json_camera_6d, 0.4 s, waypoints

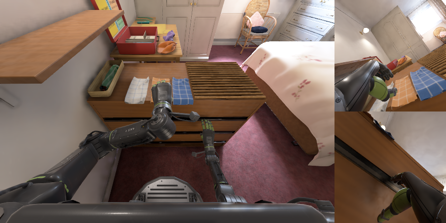R 252 116 807, 0 -43 90, 0 -90 -43, 96, tips 15 -12 123, 21 105 125, 4 106 125, -13 107 122, -28 104 102. L -1 -83 512, 3 -11 99, 6 99 11, 29, tips 15 -25 124, 21 -69 125, 4 -69 125, -13 -70 122, -27 -71 109. Base. Head 0 50. Camera 1154, 0 -64 -77
{"right": {"position": [0.252, 0.116, 0.807], "rotation": [-1.000, 0.003, 0.001, -0.003, -0.901, -0.433], "gripper": 0.096, "thumb": [0.015, -0.012, 0.123], "index": [0.021, 0.105, 0.125], "middle": [0.004, 0.106, 0.125], "ring": [-0.013, 0.107, 0.122], "little": [-0.028, 0.104, 0.102]}, "left": {"position": [-0.001, -0.083, 0.512], "rotation": [0.998, -0.062, -0.034, 0.065, 0.992, 0.106], "gripper": 0.029, "thumb": [0.015, -0.025, 0.124], "index": [0.021, -0.069, 0.125], "middle": [0.004, -0.069, 0.125], "ring": [-0.013, -0.070, 0.122], "little": [-0.027, -0.071, 0.109]}, "base": [0.000, 0.000, 0.000], "head": [0.000, 0.873]}

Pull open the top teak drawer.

{"right": {"position": [0.253, 0.106, 0.820], "rotation": [-1.000, 0.003, 0.001, -0.003, -0.902, -0.432], "gripper": 0.096, "thumb": [0.015, -0.012, 0.123], "index": [0.021, 0.106, 0.124], "middle": [0.004, 0.106, 0.125], "ring": [-0.013, 0.107, 0.122], "little": [-0.028, 0.104, 0.102]}, "left": {"position": [-0.001, -0.083, 0.512], "rotation": [0.998, -0.061, -0.034, 0.065, 0.992, 0.108], "gripper": 0.029, "thumb": [0.015, -0.024, 0.124], "index": [0.021, -0.069, 0.125], "middle": [0.004, -0.069, 0.125], "ring": [-0.013, -0.070, 0.122], "little": [-0.028, -0.071, 0.109]}, "base": [0.000, 0.000, 0.000], "head": [-0.002, 0.874]}
